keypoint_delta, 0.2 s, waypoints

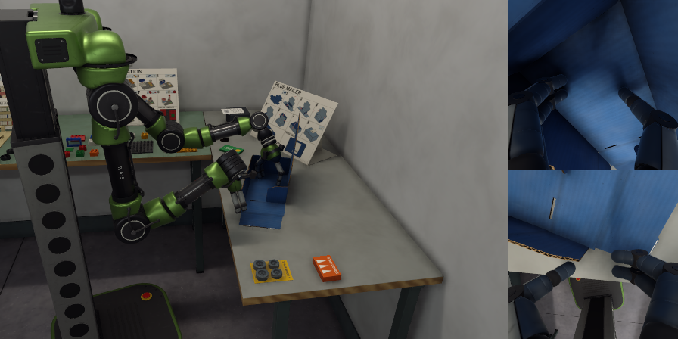R -31 779 1226, 18 97 16, 30 10 -95, 45, tips 0 -31 129, 12 30 131, -12 31 131. L 90 794 1456, 0 100 1, 73 0 -68, 73, tips 0 45 146, 12 -45 146, -12 -44 146. Base. Camera 1613, 2 46 89, 100 -4 0

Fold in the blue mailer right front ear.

R502499502501500504504501496t500500500i500500499m500500499 L499519500487500511509498491t500500501i500504501m500505501 B500500500
